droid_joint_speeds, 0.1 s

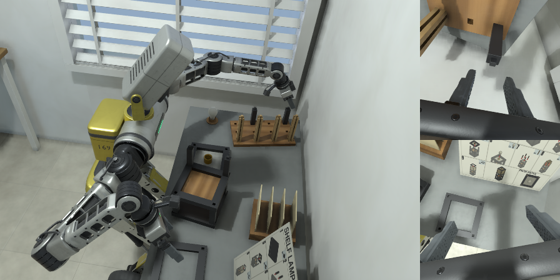R joints 110 116 -62 134 -74 100 -10, 249 -419 333, 50 0 -87, 43 -87 25, 110. L joints 86 55 -88 55 82 -59 14, 624 498 151, 48 11 -87, -21 98 0, 46. Torso joints 305. Base. Camera 381 -923 1245, -7 71 -70, 99 14 5

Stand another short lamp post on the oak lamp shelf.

[0.00, 0.00, 0.00, 0.00, 0.00, 0.00, 0.00, 0.00, -0.03, 0.00, 0.00, -0.01, 0.00, 0.03, -0.01, 0.58, 0.000, 0.000, 0.000, 0.00]
